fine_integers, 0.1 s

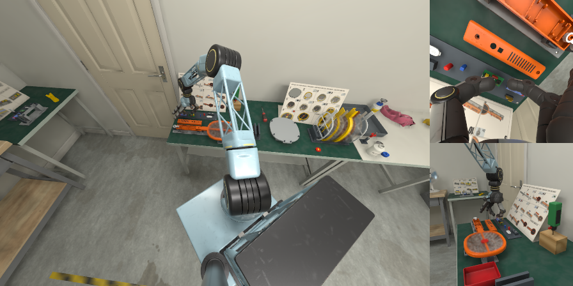R 855 -151 72, 2 5 -100, 21 98 5, 20, tips 0 -23 158, 30 125 157, 0 20 160, -30 125 157. Camera 0 163 913, 47 -32 -82, -55 -83 0
85475,-15081,7175,3280,31088,755,1980,0,-2296,15768,3034,12467,15674,0,2014,16021,-3034,12463,15710

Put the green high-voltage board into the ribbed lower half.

85761,-16238,7055,-1629,31447,915,1930,0,-2262,15749,3034,12472,15668,0,2041,16035,-3034,12462,15724
